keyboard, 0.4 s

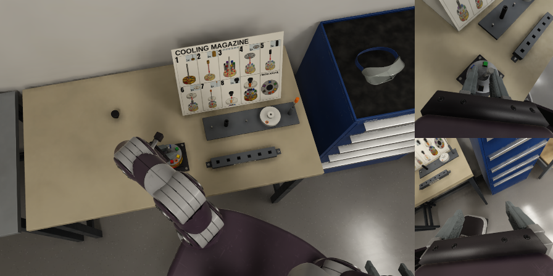R 531 1146 -3, -2 73 68, 99 10 -7, 94. L -141 1293 405, 44 80 42, 69 0 -73, 29. Base. Camera 1396, 0 94 33, 100 0 0

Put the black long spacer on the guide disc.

R> s1 L> d21 r55 w26 q2 j1
